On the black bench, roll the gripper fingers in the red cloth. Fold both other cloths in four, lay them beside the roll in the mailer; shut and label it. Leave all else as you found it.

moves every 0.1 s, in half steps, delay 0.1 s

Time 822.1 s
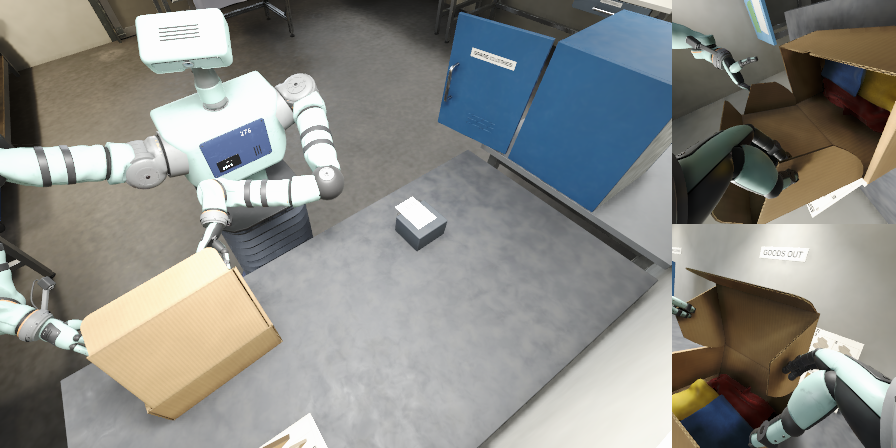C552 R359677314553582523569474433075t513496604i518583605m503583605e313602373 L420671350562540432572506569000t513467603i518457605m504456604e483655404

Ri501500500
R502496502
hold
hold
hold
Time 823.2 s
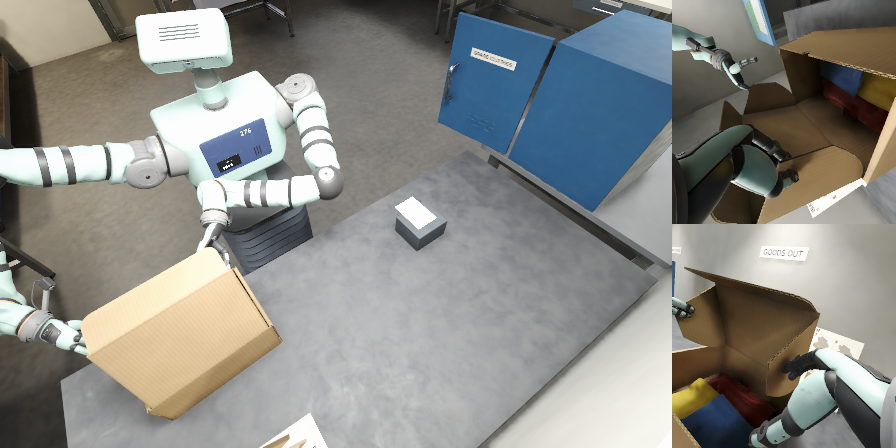C552 R359677314553582523569474433075t513496604i518583605m503583605e313602373 L420671350562539432572506569000t513467603i518457605m504456604e483655404

R500500504 L502504502498500500500
R497504506 L499508506496500498500
R497508510i500501500 L497514510496500496500
R495512511 L495518511495500495500
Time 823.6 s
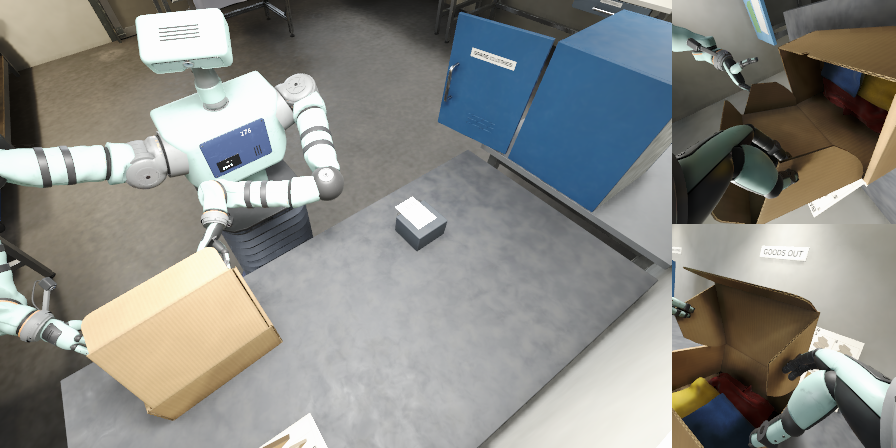C552 R358678314553582523569474433075t513496604i518583605m503583605e312603373 L420672351562537431572507569000t513467603i518457605m504456604e483657404

R495516511 L494520513493500495500e490508501
R495518511i500501501 L494524513491500493500
R493518511 L494526513491500493500
R495518511 L494526513491500493500
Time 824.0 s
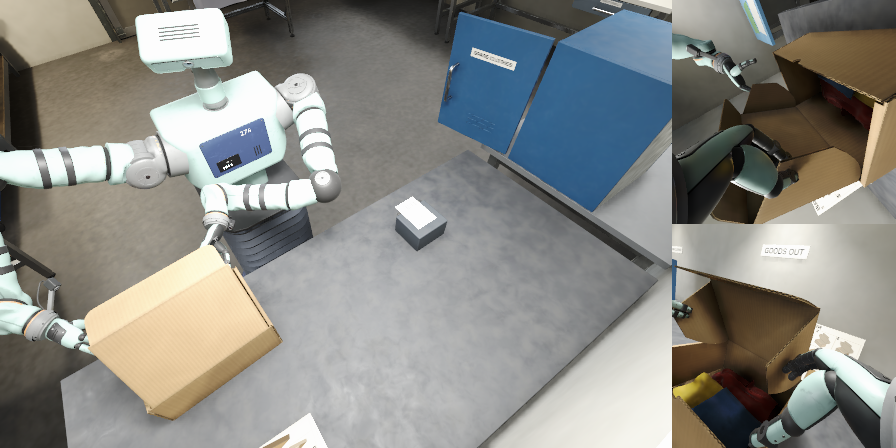C552 R357682316553582523569474433075t513496604i518584605m503583605e311604373 L418677353564530429573508568000t513467603i518457605m504456604e480660404

R495518511i500499500 L496526514491500495500
R495520511 L497526512493500495500
R495520509 L497528510493500493500
R497518508 L497526510491500493500
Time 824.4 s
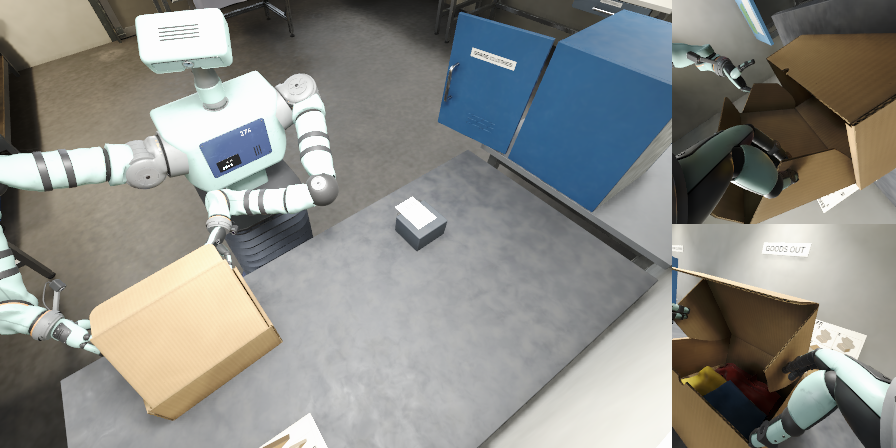C552 R355687318553582523569474433075t513496604i518583606m503583605e310607372 L417682356564522427573510567000t513467603i518457605m504456604e478664406

R497516508i500500499 L499520508493500495500t504477488
R497512506 L499516506496502498500e495516505
R500506504 L502514504496500498500e497518508
R502502504 L502508502e497514506
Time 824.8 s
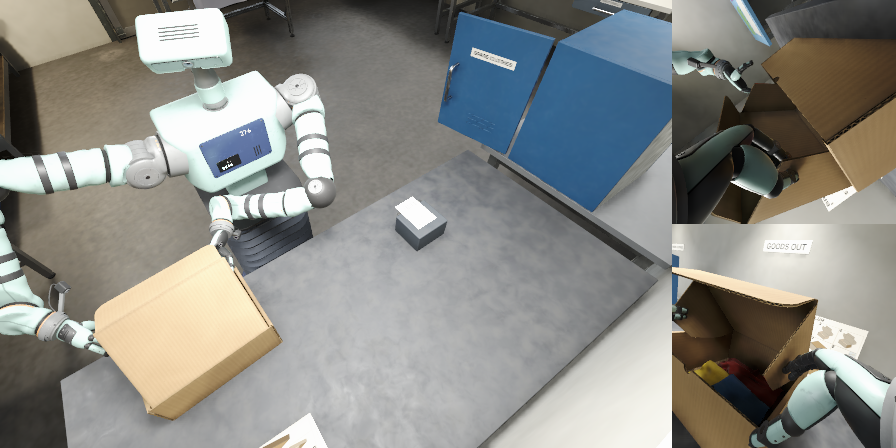C552 R354691319553582523569474433074t513496604i517583605m503583605e309609372 L416687357564515425574511566000t514467603i518457605m504456604e477667407

Ri501501500
hold
hold
R496494500
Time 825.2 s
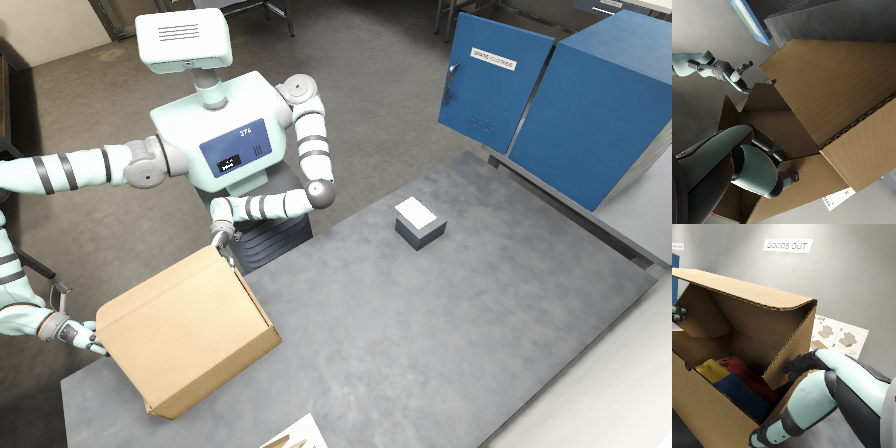C552 R354691319553582523569474433074t513496604i517583605m503583605e309610372 L416687357565514425574511566000t514467603i518457605m504456604e477668407

R489490495
R481486490
R475480487t500501500i500499500m500498500
R473466493495496495500t500505501i500496501m500499500
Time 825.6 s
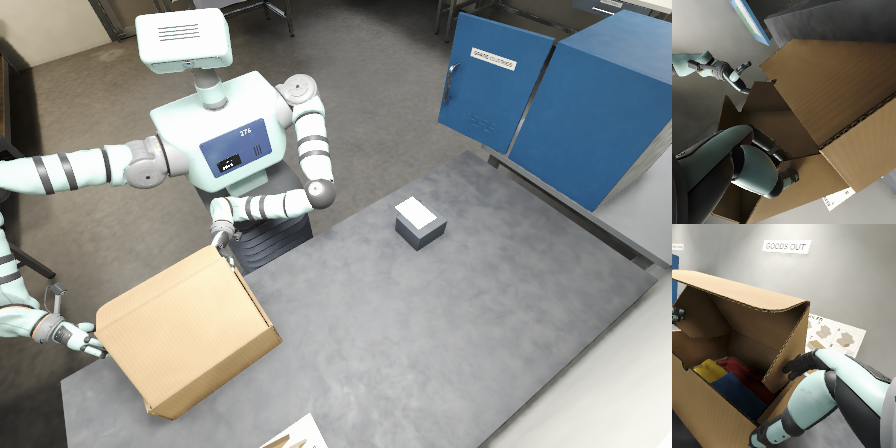C552 R351690317553582523569474433075t513496604i518583605m503583605e309609372 L416687357565514425574511566000t514467603i518457605m504456604e477668407

R473454505491492491500t500511501i500492501m500497500
R476442517489488487500t501521501i499486501m500494500
R479434526486484484500t500499500i500499500m500498500
R486434531484484482500t500496499
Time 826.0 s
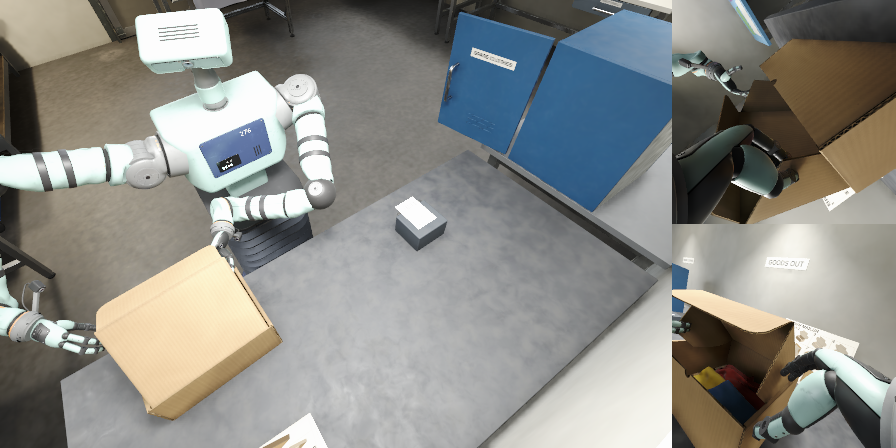C552 R345679318557579521571464440054t513509606i517573606m503579605e311604373 L416687357565514425574511566000t514467603i518457605m504456604e477668407

R498438534486484482500t500500499i500499500m500497500
R518446538486484482500t500496499i500501499m500498500
R537452543486484482500t500502500i500499500
R553458549486484482500t500497500m500499500
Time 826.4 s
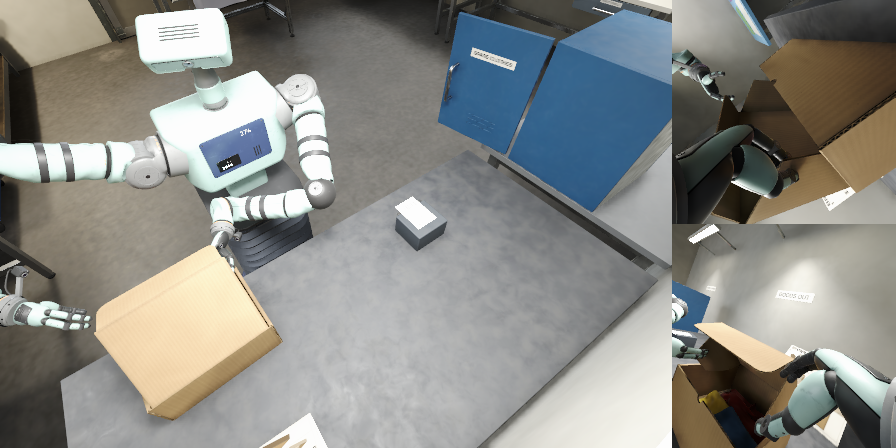C552 R347666325565574519572448453058t513505605i518575606m503577605e313597377 L416687357565514425574511566000t514467603i518457605m504456604e477668407

R565464550488484484500
R571472551488484484500 Li497519489m500503499
R573478551488484484500
R575488551491490489500
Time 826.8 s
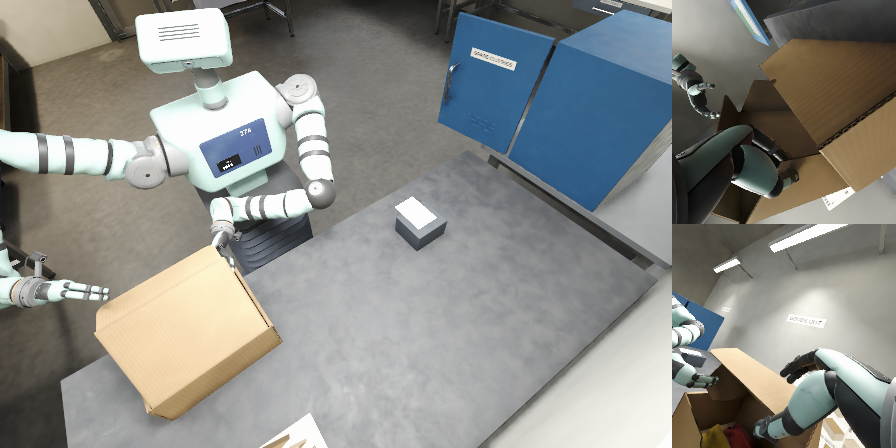C552 R361660336571568519570436467060t513503605i518576606m503576605e315592381 L416687357565514425574511566000t514467603i518457605m504456604e477668407

R575496549
R573504547
R569510544
R560514537
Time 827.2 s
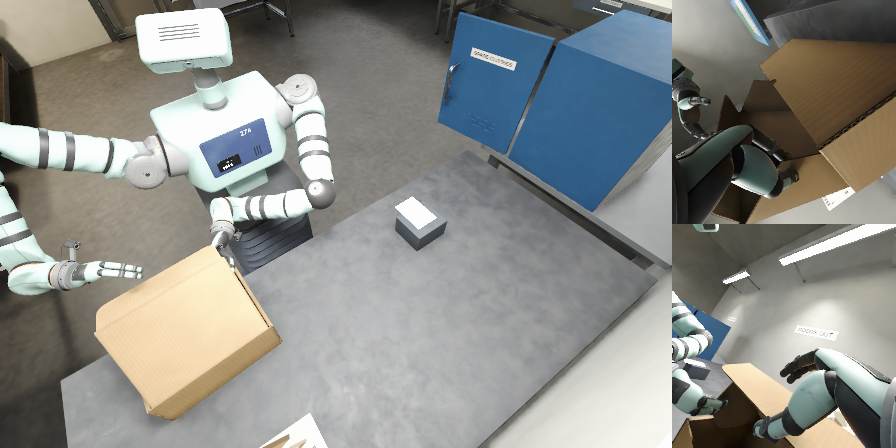C552 R377660346573566520568433471060t513503605i518576606m503576605e317590382 L416687357565514425574511566000t514466603i518457605m504455604e477668407

R547516530
R528514521
R513508512
R505502505
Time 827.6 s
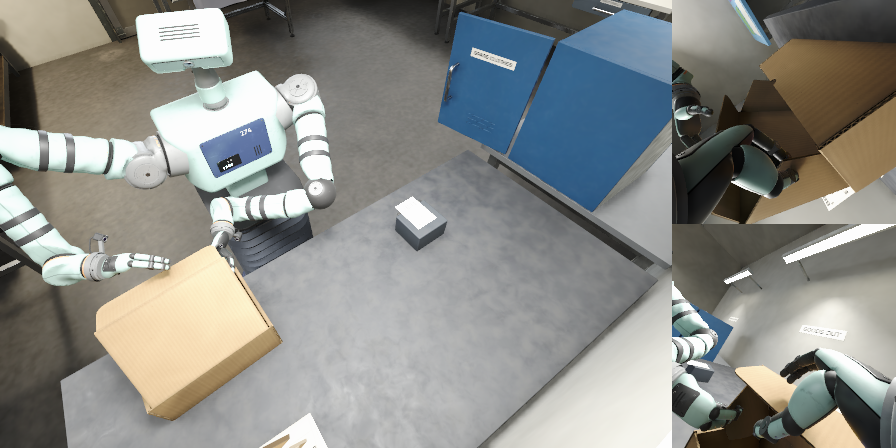C552 R385664351573566520568433471060t513503605i518576606m503576605e316592381 L416687357565514425574511566000t514466603i518457605m504455604e477668407

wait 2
Lt503480490i498516491m500502499
Lt502486494i498512494m500500501
L502500502t501491496i499508496e502510504
Lt500497499i500503499m500501500e503516508
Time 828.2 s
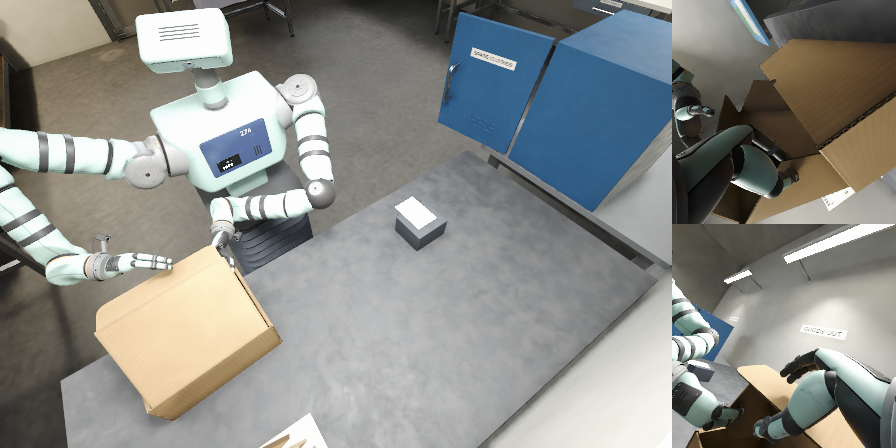C552 R385664351573566520568433471060t513503605i518576606m503576605e316592380 L416688357565514425574511566000t513467603i517457605m504455605e477669408

L504498502t500501500i501500500m500501499
Li500499500m500499499
Li500500499m500500499
Lt501500500i500499500m500499500
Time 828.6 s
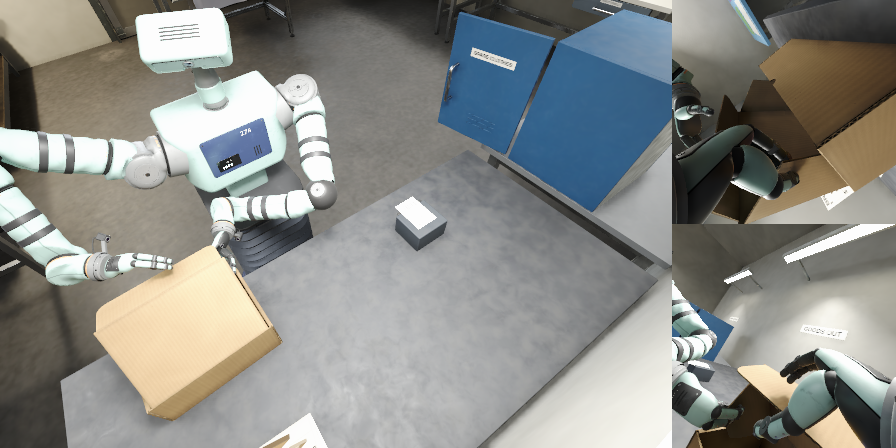C552 R385664351573566520568433471060t513503605i518576606m503576605e315592380 L417688357565515425574511567002t513469603i518456605m503454604e478670408

Lt501502500i500497500m500497500
hold
Rm500499500 Lt501502499m500497500
hold
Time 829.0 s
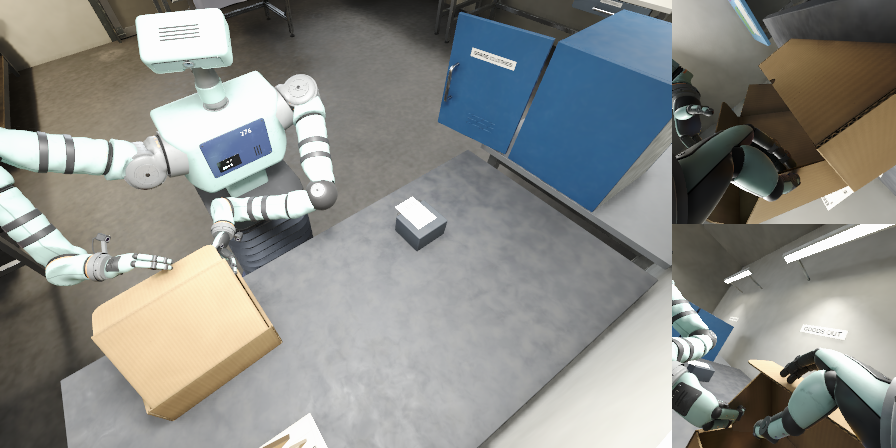C552 R385664351573566520568433471060t513503605i518576606m503577605e315592380 L417688357565515425574511567006t513471603i518454605m503452604e478670408

Lt501503499i500496500m500497500
L502498504t501505501i500494501m500496501
Lt501506501i500493500m500495501
L502496504t500507502i500493501m500494501
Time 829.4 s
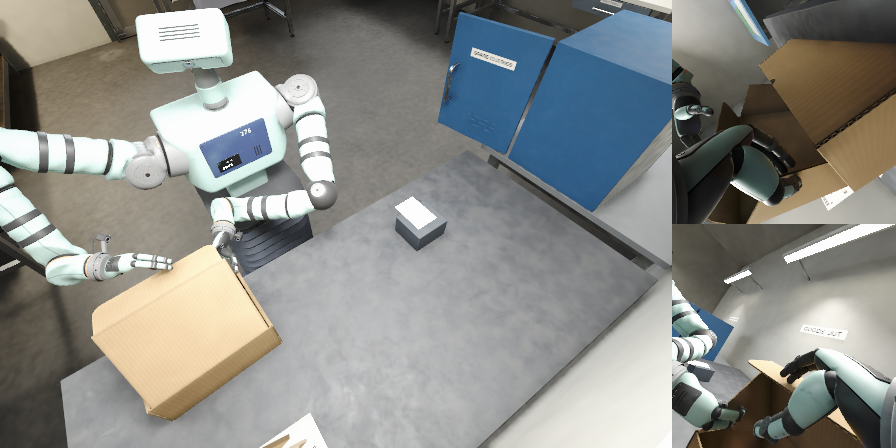C552 R385664351573566520568433471060t513503605i518576606m503576605e315592380 L417688357565515425574511566015t513476603i518449605m503448604e478671408

Lt500506501i500495500
Lt499501500m500497500
Lt499500500i500497500m500497500
Rm500499500 L504498504t499500500i500497500m500496500
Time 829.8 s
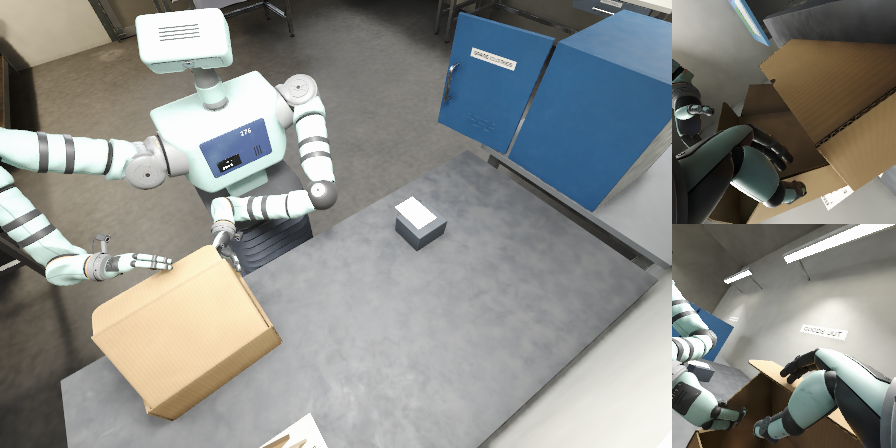C552 R385664351573566520568433471060t513503605i518576606m503576605e315592380 L417688358565515425574511566026t513481604i518443605m503443605e478671409

Lm500497500
Ri500500499
Rm500498499 Lt500502500i500497500m500498500
Lt500503500i500497500m500497500
hold
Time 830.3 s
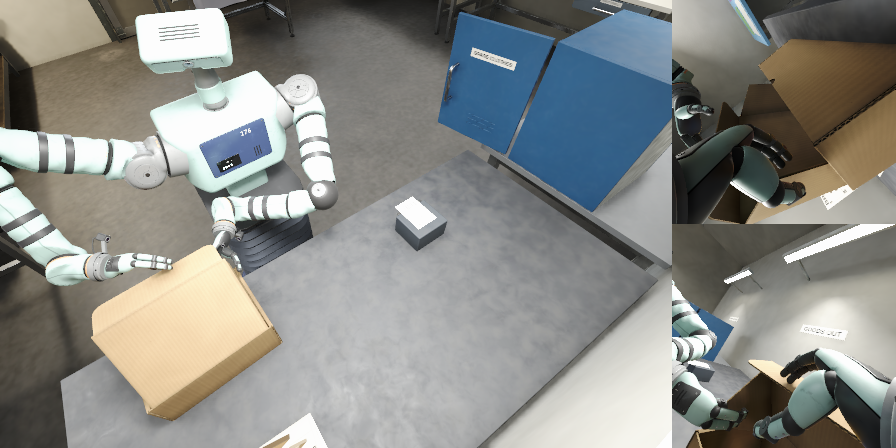C552 R385664351573566520568433471060t513503605i518575605m503575605e315592380 L417688358565515425574511566031t512483604i518439605m503439605e478671409

L502496504
Lt500502500i500498500m500498500
Rm501499501 L502496504500502500500t500503500i500497500m500497500
L501494506502504502500t500502500m500498500
L496486514509508509500t500503500i500497500m500497500
